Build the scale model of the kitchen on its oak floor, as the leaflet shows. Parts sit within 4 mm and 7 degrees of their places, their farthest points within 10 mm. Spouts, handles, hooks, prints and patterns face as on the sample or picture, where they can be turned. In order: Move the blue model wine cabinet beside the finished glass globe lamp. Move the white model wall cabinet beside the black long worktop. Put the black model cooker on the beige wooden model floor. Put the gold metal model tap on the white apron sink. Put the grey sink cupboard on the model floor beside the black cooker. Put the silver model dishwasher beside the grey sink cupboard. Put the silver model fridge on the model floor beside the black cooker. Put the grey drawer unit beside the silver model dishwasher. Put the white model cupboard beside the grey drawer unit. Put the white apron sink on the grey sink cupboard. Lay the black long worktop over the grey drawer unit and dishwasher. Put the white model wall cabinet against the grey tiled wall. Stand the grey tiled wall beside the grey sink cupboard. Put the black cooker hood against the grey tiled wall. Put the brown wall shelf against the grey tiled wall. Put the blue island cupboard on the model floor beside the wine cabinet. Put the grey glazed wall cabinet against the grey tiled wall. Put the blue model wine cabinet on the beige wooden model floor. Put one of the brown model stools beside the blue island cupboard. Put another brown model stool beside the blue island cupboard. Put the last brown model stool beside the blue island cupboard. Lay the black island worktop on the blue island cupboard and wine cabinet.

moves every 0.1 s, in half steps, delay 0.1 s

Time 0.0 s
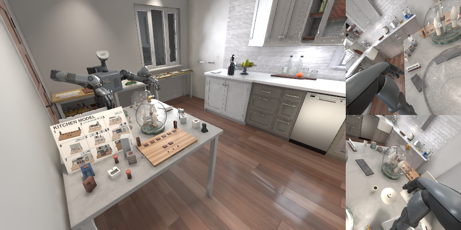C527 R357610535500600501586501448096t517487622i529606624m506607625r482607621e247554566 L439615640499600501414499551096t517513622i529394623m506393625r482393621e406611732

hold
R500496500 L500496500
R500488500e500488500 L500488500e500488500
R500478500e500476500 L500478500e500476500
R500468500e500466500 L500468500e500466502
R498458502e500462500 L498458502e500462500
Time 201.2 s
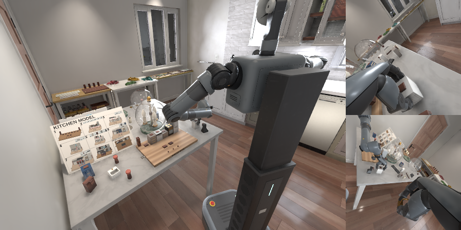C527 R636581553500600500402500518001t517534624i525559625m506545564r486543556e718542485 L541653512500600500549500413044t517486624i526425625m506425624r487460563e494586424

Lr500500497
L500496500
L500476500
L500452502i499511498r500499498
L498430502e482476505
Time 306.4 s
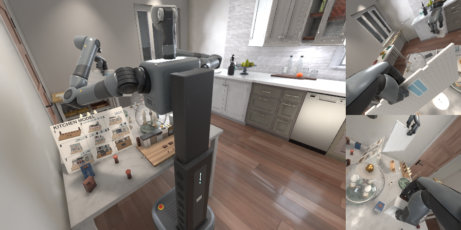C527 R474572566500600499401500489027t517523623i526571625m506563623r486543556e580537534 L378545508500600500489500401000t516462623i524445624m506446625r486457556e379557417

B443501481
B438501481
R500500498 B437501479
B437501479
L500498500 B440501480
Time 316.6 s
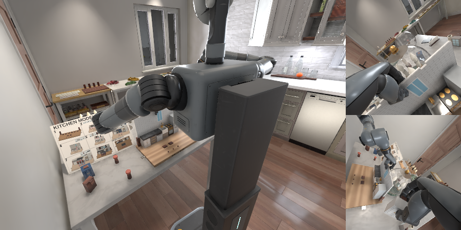C527 R532571513500600500400500504027t516523623i526570625m506563623r486543556e630538468 L463611479497600505558506419000t516461623i524445624m506446624r486457556e423574385

L502512498
L500512498
Rt504517496 L500516498e498496496
L500520496
R496502500 L498526496
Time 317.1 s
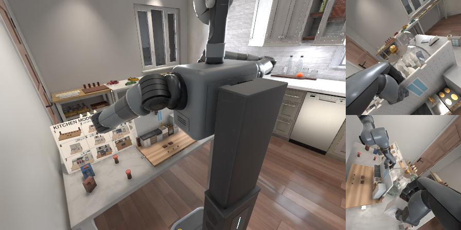C527 R532571514500600500400500504027t517523623i526570625m506563623r486543556e630538468 L463611479497600504557505418000t516461623i524445624m506446624r486457556e422573385

R496502502 L498528498
L500530498
hold
L502528500
R500502504
hold
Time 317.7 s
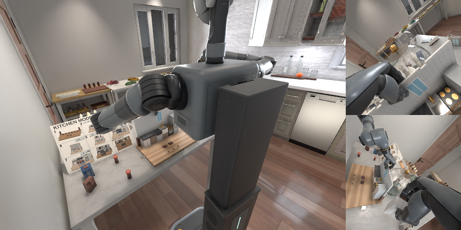C527 R532571513500600500400500504027t517523623i526570625m506563623r486543556e630538468 L463612478497600505558506418000t516461623i524445624m506446624r486457556e422574384

hold
R498502506 L502514500
L502504500
Rt502517496 L504498504496500500500
L508492505496500502500
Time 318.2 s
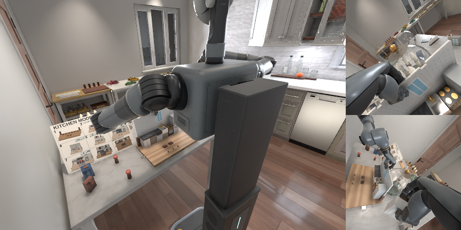C527 R532571513500600500400500504027t517523623i526570625m506563623r486543556e630538468 L463612478497600504558505418000t516461623i524445624m506446625r486457556e422574384

L512490507496500504500
L515488509
hold
hold
hold
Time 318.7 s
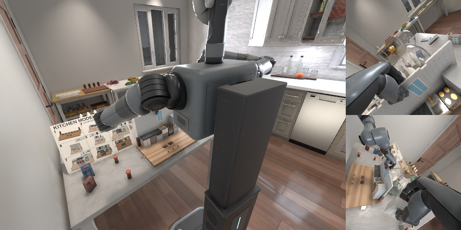C527 R532571514500600500400500504027t517523623i526570625m506563623r486543556e630538468 L464611479495600501558504419000t516461623i524445624m506446625r486457556e423573388

L504498500t504475489i499513495m500513493
L502500498500500500500t501491497i500504498m500505498
Lt500501500i500499500m500499500
Lt500501500i500499500m500499500
Lt500501500i500498500m500498500
Lt500502500i500498500m500498500
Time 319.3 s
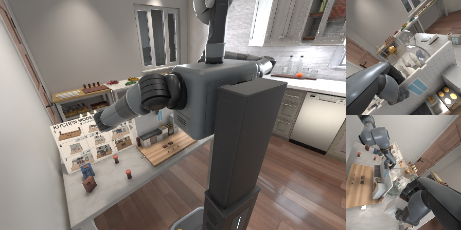C527 R532571514500600500400500504027t517523623i526570625m506563623r486543556e630538468 L464611479495600501558504419004t516464623i524442625m506444625r486457556e423573388

L506500504502500498500t500505500i501495500m500493500r500501502
L511500509504500496500t500505500i500495500m500494499r500501505
L515500511504500496500i500497500r500501505
L515500511r500501505
L508500507r500501505
Lr500501504
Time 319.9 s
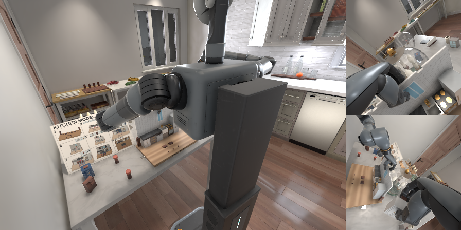C527 R532571514500600500400500504027t517523623i526570625m506563623r486543556e630538468 L467611482498600503558504419015t516469623i525438625m506437624r487458562e425574389

Lr500501503
hold
hold
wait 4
L498500498t500495500i500505500m500505500
hold
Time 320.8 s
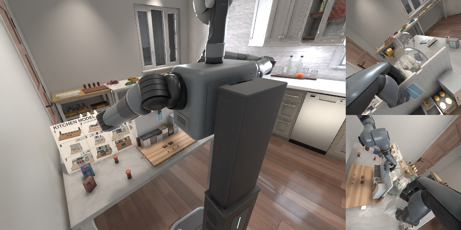C527 R532571514500600500400500504027t517523623i526570625m506563623r486543556e630538468 L468611482498600503558504419015t516469623i525438625m506437624r487460566e425575390

L500500500i500505500m500505500
Lt500496500i500505500m500505500
Lt500496500i500505500m500505500
Lt501501500i500503500m500505500
Lt501494498i500504498m500502499
